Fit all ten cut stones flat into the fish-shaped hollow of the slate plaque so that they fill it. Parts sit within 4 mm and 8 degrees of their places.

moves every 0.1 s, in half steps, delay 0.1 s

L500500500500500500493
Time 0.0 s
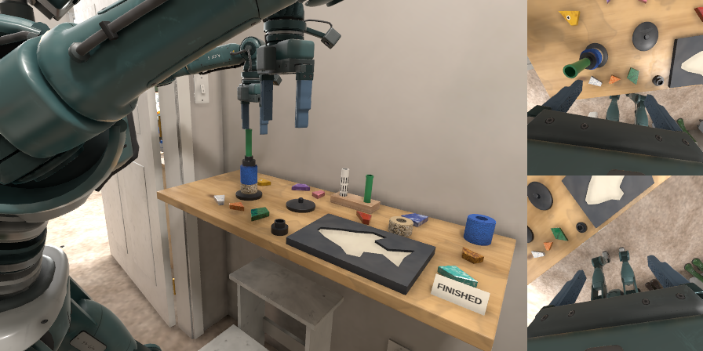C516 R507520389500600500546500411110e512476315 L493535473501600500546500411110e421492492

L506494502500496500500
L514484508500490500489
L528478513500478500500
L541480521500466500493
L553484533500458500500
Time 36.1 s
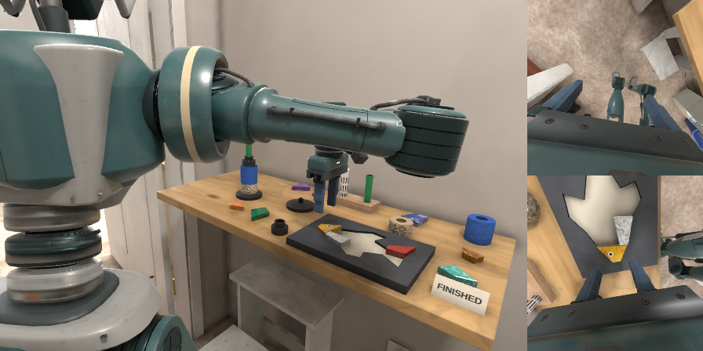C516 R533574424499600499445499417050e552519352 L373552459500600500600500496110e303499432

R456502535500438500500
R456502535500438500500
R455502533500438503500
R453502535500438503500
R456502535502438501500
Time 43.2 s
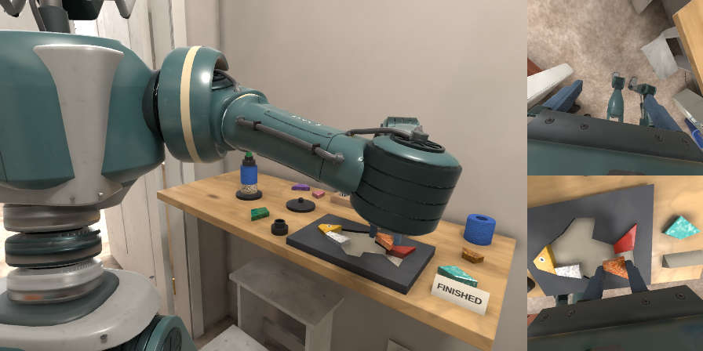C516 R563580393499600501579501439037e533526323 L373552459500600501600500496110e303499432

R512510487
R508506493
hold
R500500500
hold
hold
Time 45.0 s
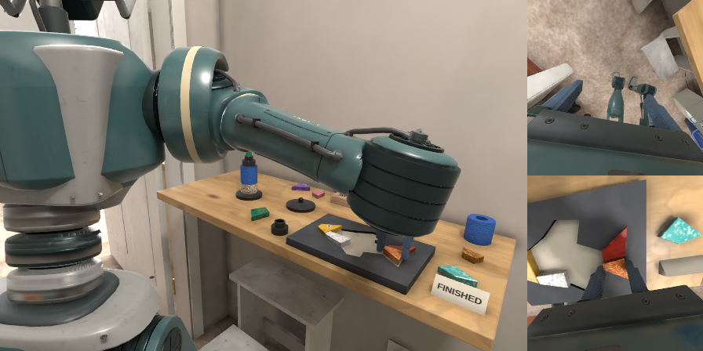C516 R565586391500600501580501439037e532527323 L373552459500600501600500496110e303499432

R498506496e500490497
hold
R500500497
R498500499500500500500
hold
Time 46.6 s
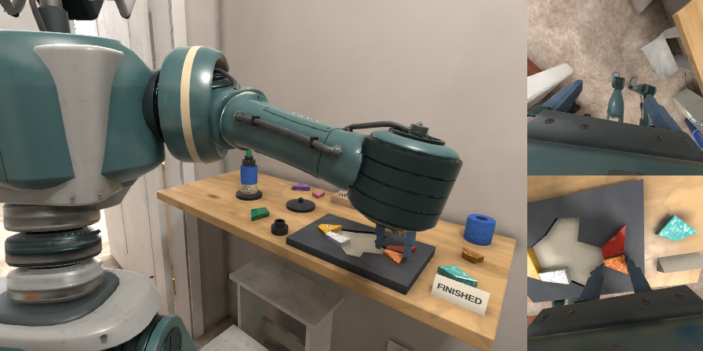C516 R564582391499600501579501439043e533524322 L373552459500600501600500496110e303499432

R491478541e525500527
R487482560500500500504e535502539
R481486581500498500500e548496556
R476488597500498500504e556490572
R473492605e557484584
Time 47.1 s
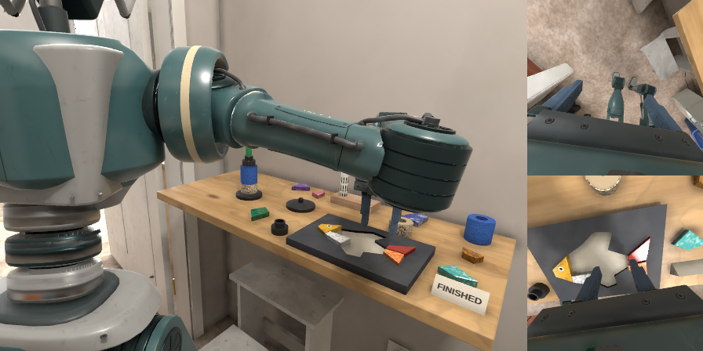C516 R559577409499600501580501440054e543523335 L373552459500600501600500496110e303499432

R476494605501500498503e551482589
R475496602501498498500e544480594
R476496605500498500504
R474498603
R474498603502498501503
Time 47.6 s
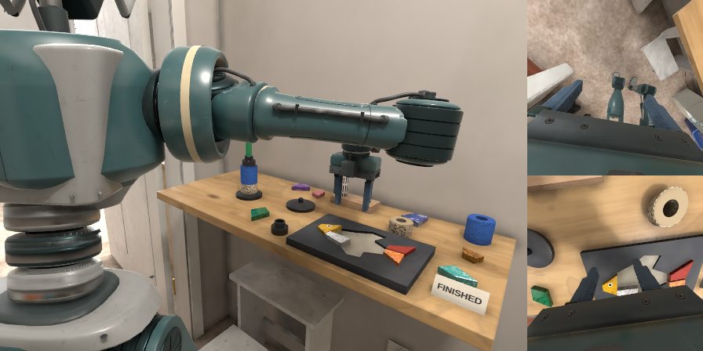C516 R552576437500600500580500440061e554516362 L373552459500600501600500496110e303499432

R474500603
R475502602501498498504
R474504603
R474504603500500500504
R474504603502500501500e480480605
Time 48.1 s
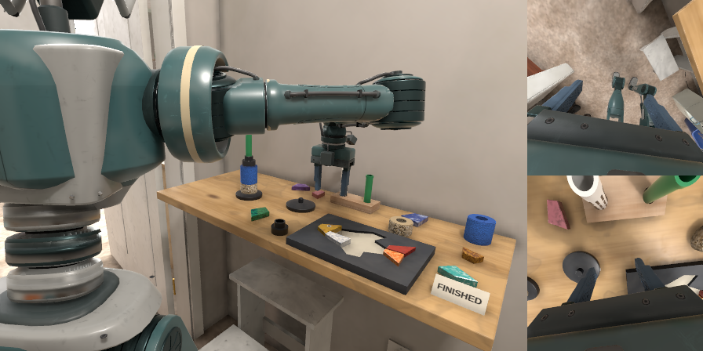C516 R544577464500600500581500441072e555509391 L373552459500600501600500496110e303499432

R475504602e471478604
R476504605501498498500e463488605
R474506603e455498602
R474510601500498500500
R476510597
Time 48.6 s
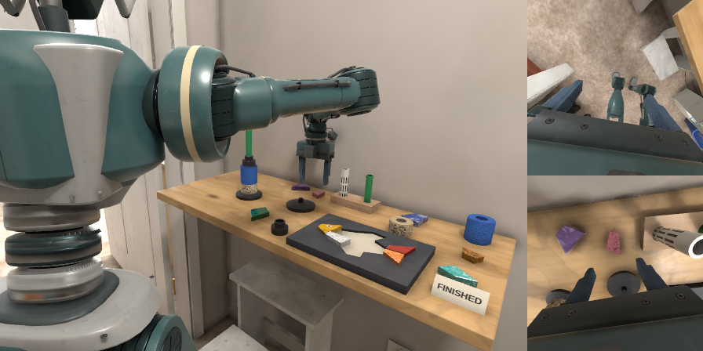C516 R537578492500600500582500442072e543507419 L373552459500600501600500496110e303499432

R479510584
R483510565
R490510543
R494510528
R498508519
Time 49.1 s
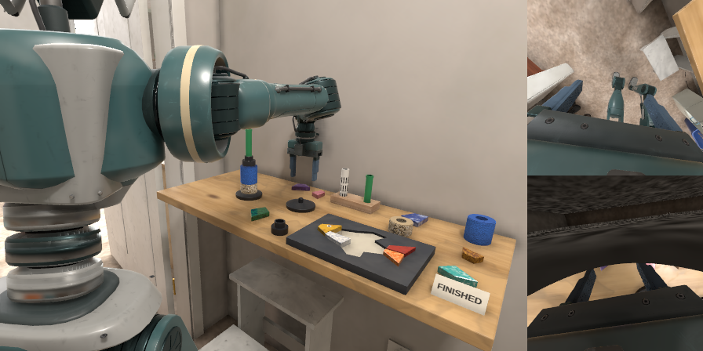C516 R532581508500600500582500442072e530511434 L373552459500600501600500496110e303499432

R497506510
R499502504
hold
hold
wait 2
R500516500
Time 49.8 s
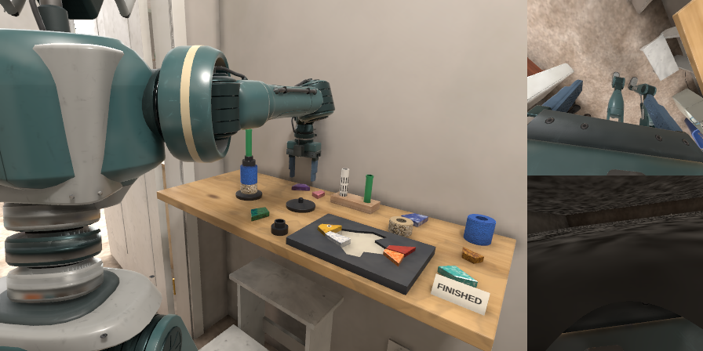C516 R532582509500600500582500443072e528512436 L373552459500600501600500496110e303499432

R501530498502498501500
R501536498
R503530500
R500520500
R500512500500500500476
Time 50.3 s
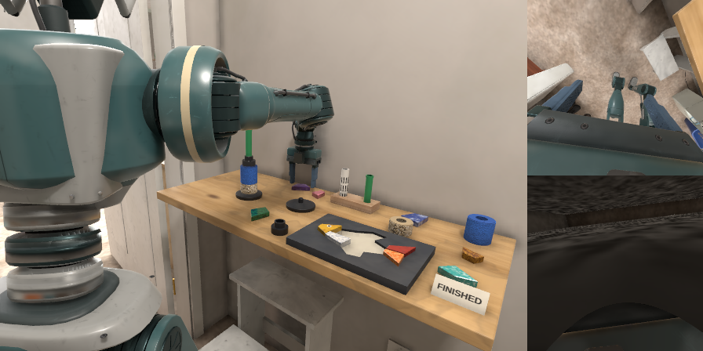C516 R533589509499600501582501443072e528516436 L373552459500600501600500496110e303499432

R499504502500502500500
hold
R500500500
hold
hold
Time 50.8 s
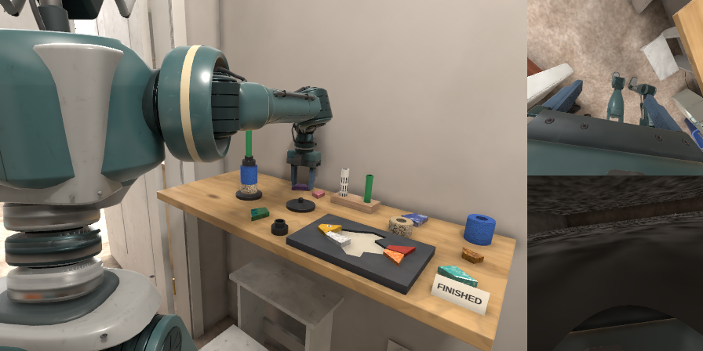C516 R532590509499600501582501443056e527516436 L373552459500600501600500496110e303499432

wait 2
R500486500
R501472498500502500500
R503462490500508500500
R505458476500516500500
R509456459500530500500
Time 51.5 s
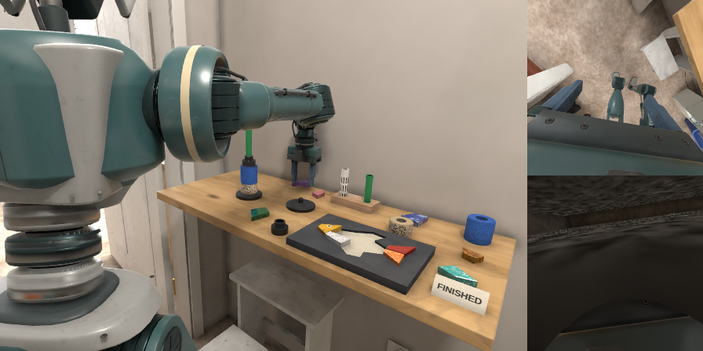C516 R533584508500600501579501439056e532511433 L373552459500600500600500496110e303499432

R512458441500544500500e552462441
R516466419499554502500e559466422
R520472405499560502500e560474408
R523478394500562500500
R521484396500562500500
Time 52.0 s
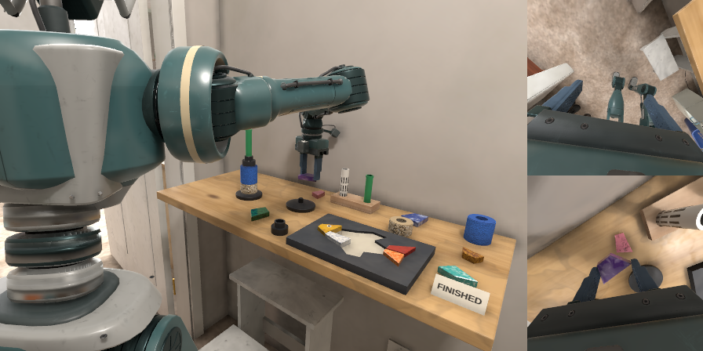C516 R538574488500600501544501410056e547504411 L373552459500600500600500496110e303499432

R521490396499562502500
R523494397499562502500
R523498394499564502500
R521500396500562500500
R521502396500562500500
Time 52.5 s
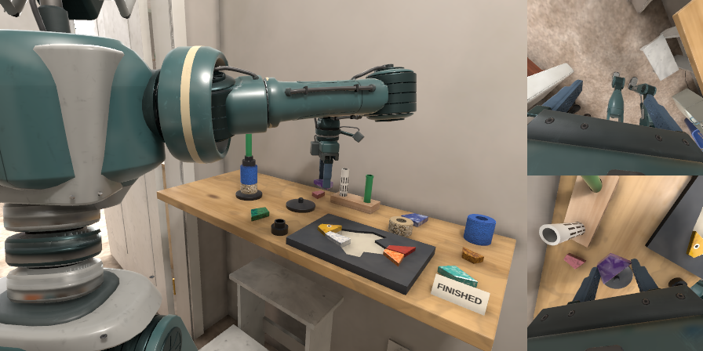C516 R544572460500600502488502401056e556509382 L373552459500600500600500496110e303499432

R521504396499562502500
R522508399497562500500
R523512397497562500500e479542399
R521512396500562500500e469546396
R521514393500562500500e459544399
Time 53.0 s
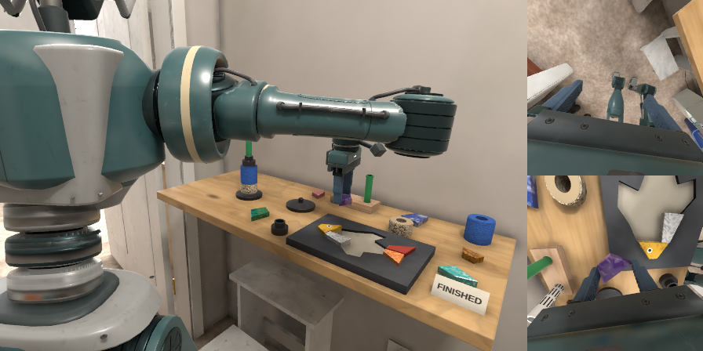C516 R551574432500600501435501424056e552520353 L373552459500600500600500496110e303499432

R521514396497556500500e453538404
R521516400497550500500e450528414
R518518413500536500500e450522427
R515518431500522500500e458512443
R509516454500510500500e471508465
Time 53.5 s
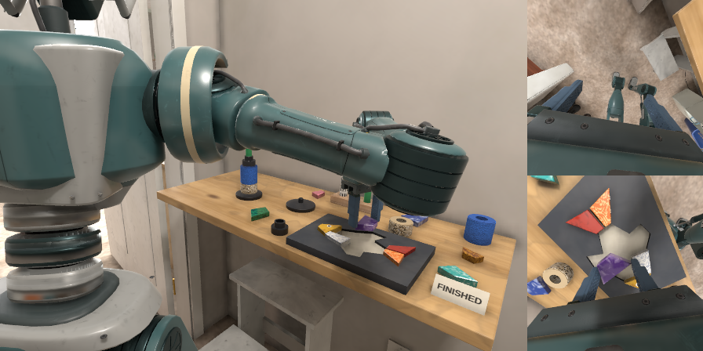C516 R556578407500600502409501459056e539528331 L373552459500600500600500496110e303499432

R507514470498504499500
R502508484
R502504491
R501502496
hold
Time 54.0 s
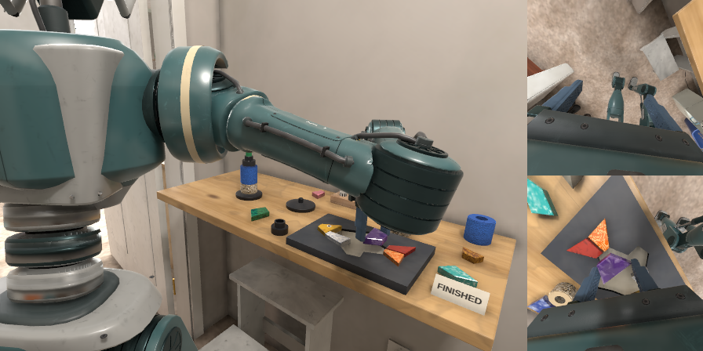C516 R558581401501600501408501462056e537528328 L373552459500600501600500496110e303499432

hold
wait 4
R502502501
R500504503
R500508503
R500508500
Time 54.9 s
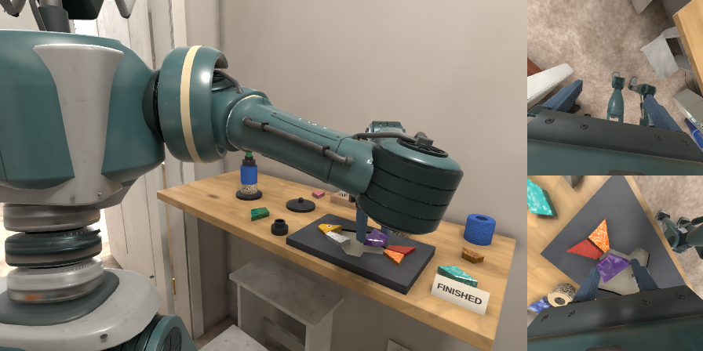C516 R558582401501600501408501461056e537528328 L373552459500600501600500496110e303499432

R500510500
R500510500
R500508500
R500508500
R500510500
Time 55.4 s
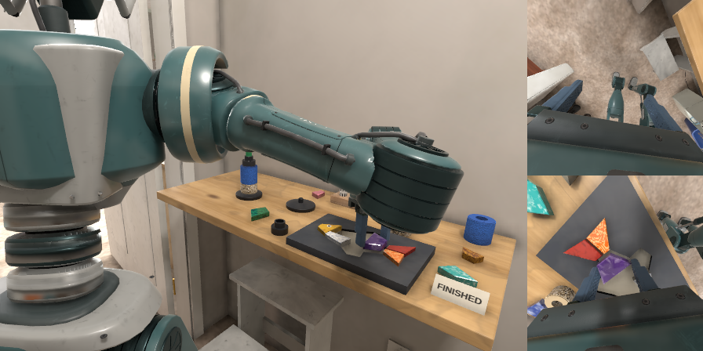C516 R558585401501600501408501462056e537528328 L373552459500600501600500496110e303499432

R500510500
R501508498
R504504495e495508496
R505502494
hold
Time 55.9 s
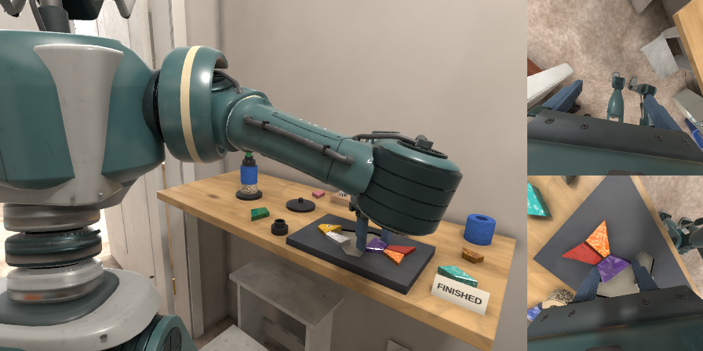C516 R558587400500600501408501462056e536529328 L373552459500600500600500496110e303499432

hold
hold
R500500500500500500510
R500500500500500500506
hold
hold
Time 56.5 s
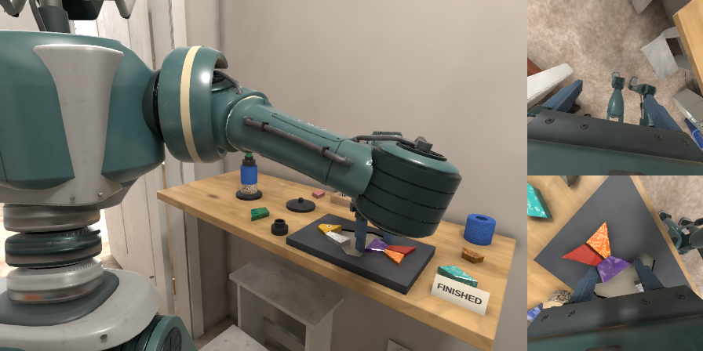C516 R559587400500600501408501462062e536529328 L373552459500600501600500496110e303499432

hold
hold
R500484500
R501470498
R508470493500502500500
R517476488499504502484
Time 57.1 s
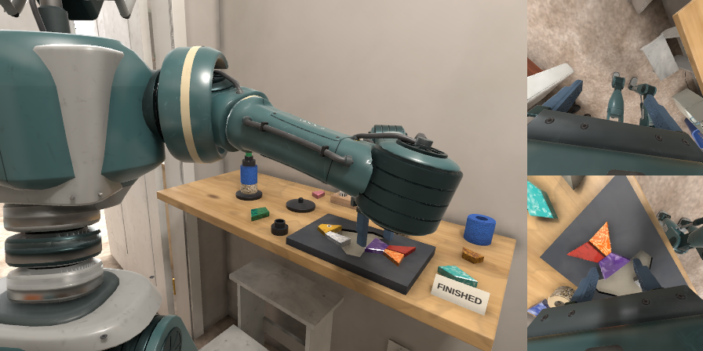C516 R559582400501600501408501462062e536528327 L373552459500600501600500496110e303499432

R534482478499506502500e495502494
R548488466500506500500e490504490
R565494454500508500500e490502490
R576498447500510500500e495498494
R582500444500510500500e498496496
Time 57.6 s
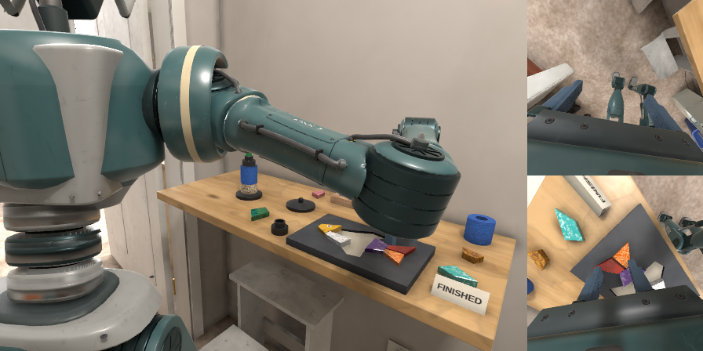C516 R574579390500600501405500468046e535528326 L373552459500600501600500496110e303499432

R580502445500508500500e503496502
R568506454e505494504
R552508464498504499500e508500509
R535508477e505502506
R524510485
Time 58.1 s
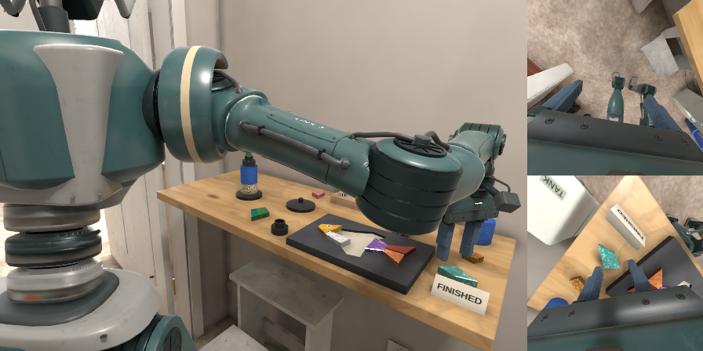C516 R591580380500600501404500473046e536528327 L373552459500600500600500496110e303499432

R514508491
R506506495
R502502497
hold
R500500500
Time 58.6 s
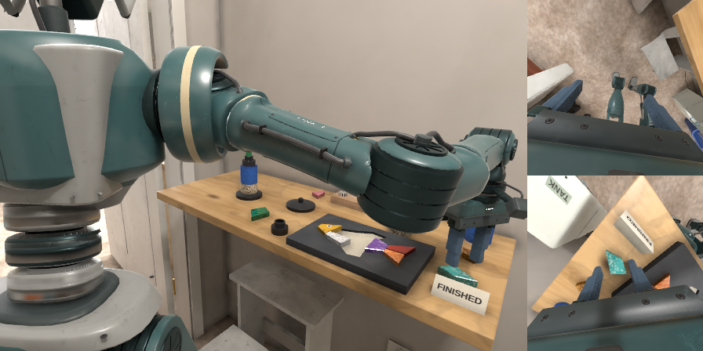C516 R593582378500600501404500473046e537527328 L373552459500600501600500496110e303499432

hold
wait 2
R500516500
R500530500
R500534500
R500530500
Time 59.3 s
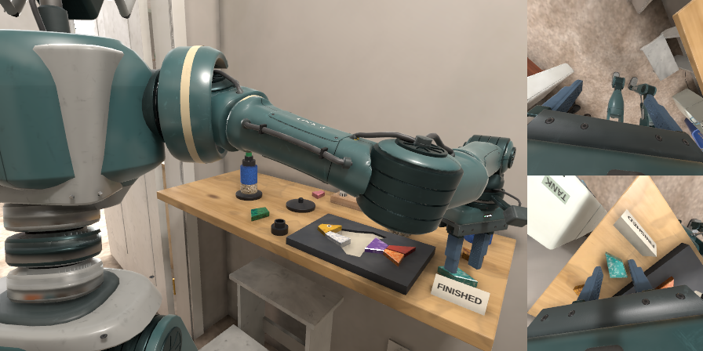C516 R593587378500600500404500473046e537528328 L373552459500600501600500496110e303499432

R500520500501498498500
R500510500501498498476
R498504499502500501500
R500502500
R500500500500502500500
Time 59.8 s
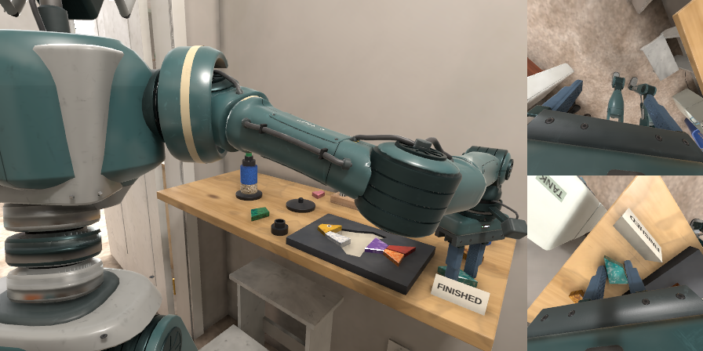C516 R593590378500600502404500473030e536529328 L373552459500600501600500496110e303499432

hold
hold
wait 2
R500488500e498502499
R500474500
R498466503500508500500
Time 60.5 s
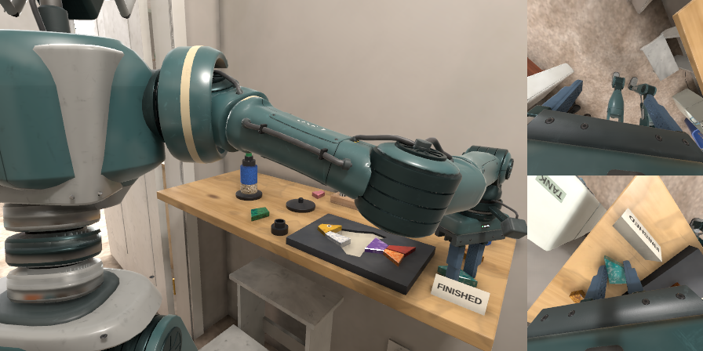C516 R593588378500600501404501473030e536529327 L373552459500600500600500496110e303499432

R494466508500516500500
R492470514500530500500e502498501
R490472517500544500500e502506504
R485474524500554500500e502506504
R478476529500558500500e504504505
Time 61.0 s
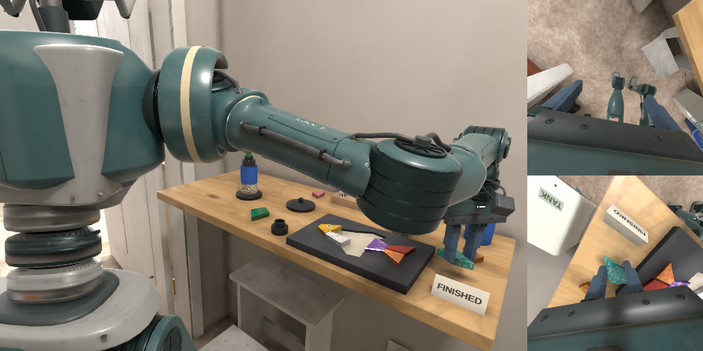C516 R591580381501600501400501500030e536528328 L373552459500600501600500496110e303499432

R477480530500560500500e504502505
R477484530500562500500e504508508
R478488529500562500500e504508508
R478490529500562500500
R478492529500562500500e508484503
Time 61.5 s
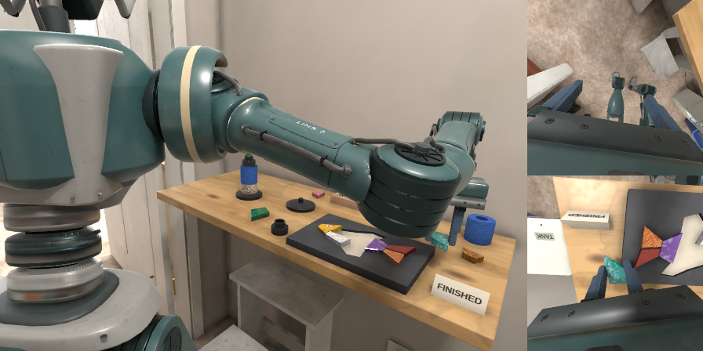C516 R584575389501600501416501553030e538529330 L373552459500600501600500496110e303499432

R479494531500562500500
R477498530500562500500
R478500529500562500500
R478500529500562500500e506508509
R478500529502560501500e506510512
